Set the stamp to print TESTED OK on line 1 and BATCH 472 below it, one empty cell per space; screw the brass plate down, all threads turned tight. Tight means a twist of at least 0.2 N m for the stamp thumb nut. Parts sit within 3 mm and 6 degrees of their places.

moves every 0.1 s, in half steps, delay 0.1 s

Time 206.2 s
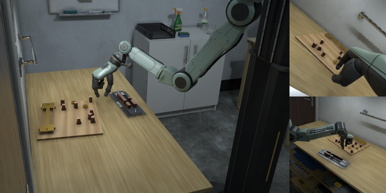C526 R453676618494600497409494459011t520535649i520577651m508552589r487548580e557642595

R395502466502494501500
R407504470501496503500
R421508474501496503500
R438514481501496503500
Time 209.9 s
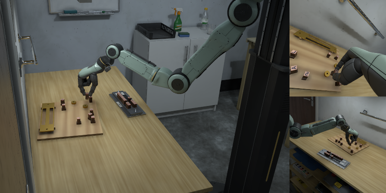C526 R440673614494600501402494516002t519541649i521570650m508553577r487550568e550640587

R563506520501574498500
R563512520501576498500
R565524521501576498500
R561534521501574498500
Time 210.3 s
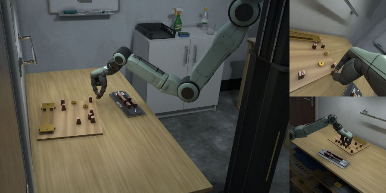C526 R454674619495600504426494567002t519541649i521570650m508554576r487551567e560647579

R539548514501556496500
R516554506501536496500
R503542502501518498500
R500522500
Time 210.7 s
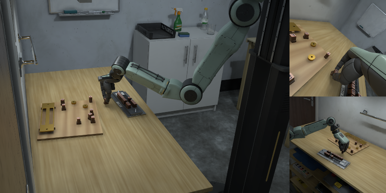C526 R461684622497600505455494589002t519541649i521570650m508554576r487551567e562648576

R501510498501500498500
R501506498
hold
hold
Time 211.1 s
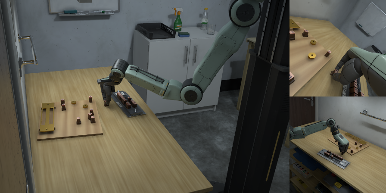C526 R461686622498600506456494590002t519541649i521570650m508554576r487551567e562648576

hold
Rt502507498i501493498
Rt500502500i500498500
Rt500499500i500501500
hold
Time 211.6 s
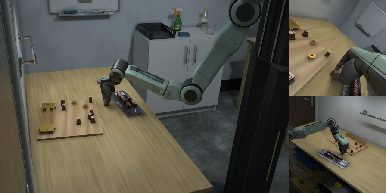C526 R461686622498600506456494589003t520541649i521570651m508554576r487551567e562648576

R500502500t500499500
Rt500499500i500501500
Rt500497500i499503500
Rt500495500i499506500m500499503r500499503
